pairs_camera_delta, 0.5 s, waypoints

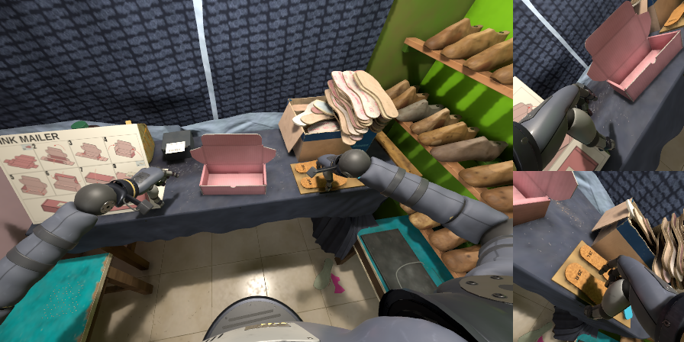R 245 27 706, 14 62 77, -15 -76 64, 49, tips 15 3 124, 15 90 125, 6 44 74, -10 40 66, -21 39 60. L -294 59 643, 9 42 90, -31 87 -38, 61, tips 15 5 124, 15 -99 126, 6 -44 75, -10 -40 66, -21 -39 59. Base. Head -10 50. Camera 1377, 0 -64 -77

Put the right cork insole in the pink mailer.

R: position x=-3 y=+13 z=+48 grip=-1 thumb thumb_x=+0 thumb_y=+0 thumb_z=+0 index index_x=+0 index_y=+0 index_z=+0 middle middle_x=+0 middle_y=+0 middle_z=+0 ring ring_x=+0 ring_y=+0 ring_z=-1 little little_x=+0 little_y=+0 little_z=+0 | L: position x=+0 y=+0 z=+0 grip=-1 thumb thumb_x=+0 thumb_y=+0 thumb_z=+0 index index_x=+0 index_y=+0 index_z=+0 middle middle_x=+0 middle_y=+0 middle_z=+0 ring ring_x=+0 ring_y=+0 ring_z=+0 little little_x=+0 little_y=+0 little_z=+1 | base forward=+0 left=+0 turn_left=+0.0
